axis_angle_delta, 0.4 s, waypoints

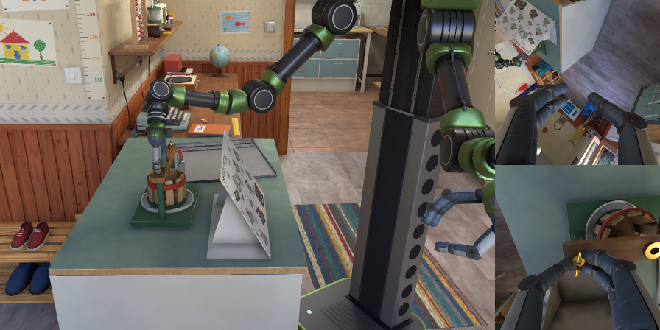R 734 -260 208, 0 0 -100, -51 -86 0, 8, tips 0 -14 146, 12 12 146, -12 10 147. L 569 629 392, 38 -66 -64, 30 75 -59, 30, tips 0 24 145, 12 -23 147, -12 -23 147. Base. Camera 1191 1013 790, -49 -78 -39, -85 52 2

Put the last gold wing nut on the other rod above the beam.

right position: 0.0 0.0 -0.6; gripper: 0.0; thumb: 0.0 0.6 -0.2; index: 0.0 -0.6 -0.3; middle: 0.0 -0.2 -0.2
left position: 0.0 0.0 0.0; gripper: 3.0; thumb: 0.0 0.0 0.0; index: 0.0 0.0 0.0; middle: 0.0 0.0 0.0
base: 0.0 0.0 0.0
